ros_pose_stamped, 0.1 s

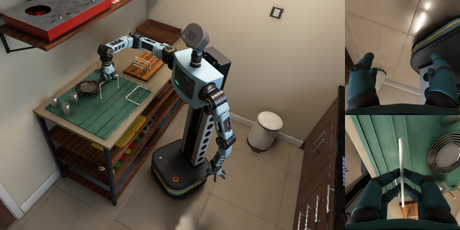R 451 -349 1047, 0 0 -100, 33 -94 0, 0, tips 18 -6 129, 19 3 129, -19 4 130, -19 -4 129. L -63 328 450, -31 -5 -95, 70 -68 -19, 112, tips 19 66 131, 19 -66 131, -19 -66 131, -19 66 131. Base. Camera 907 923 2128, -44 -54 -72, -83 54 10
right_pose: {position: {x: 0.4511, y: -0.3495, z: 1.0474}, orientation: {x: 0.986, y: 0.167, z: -0.002, w: 0.002}}
right_gripper: {position: 0.0000}
right_thumb: {thumb_x: 0.0185, thumb_y: -0.0056, thumb_z: 0.1293}
right_index: {index_x: 0.0186, index_y: 0.0027, index_z: 0.1289}
right_middle: {middle_x: -0.0186, middle_y: 0.0038, middle_z: 0.1298}
right_ring: {ring_x: -0.0186, ring_y: -0.0037, ring_z: 0.1295}
left_pose: {position: {x: -0.0634, y: 0.3277, z: 0.4502}, orientation: {x: -0.904, y: -0.397, z: 0.156, w: 0.039}}
left_gripper: {position: 0.1117}
left_thumb: {thumb_x: 0.0186, thumb_y: 0.0661, thumb_z: 0.1310}
left_index: {index_x: 0.0186, index_y: -0.0661, index_z: 0.1310}
left_middle: {middle_x: -0.0186, middle_y: -0.0661, middle_z: 0.1310}
left_ring: {ring_x: -0.0186, ring_y: 0.0661, ring_z: 0.1310}
base: {forward: 0.0000, left: 0.0000, turn_left: 0.000}

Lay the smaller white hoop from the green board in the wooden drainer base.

right_pose: {position: {x: 0.4707, y: -0.3040, z: 1.0402}, orientation: {x: 0.971, y: 0.241, z: 0.000, w: 0.000}}
right_thumb: {thumb_x: 0.0185, thumb_y: 0.0029, thumb_z: 0.1252}
right_index: {index_x: 0.0186, index_y: -0.0101, index_z: 0.1219}
right_middle: {middle_x: -0.0186, middle_y: -0.0103, middle_z: 0.1217}
right_ring: {ring_x: -0.0186, ring_y: 0.0090, ring_z: 0.1217}
left_pose: {position: {x: -0.0634, y: 0.3278, z: 0.4501}, orientation: {x: -0.904, y: -0.396, z: 0.156, w: 0.039}}
base: {forward: 0.0001, left: 0.0000, turn_left: 0.001}
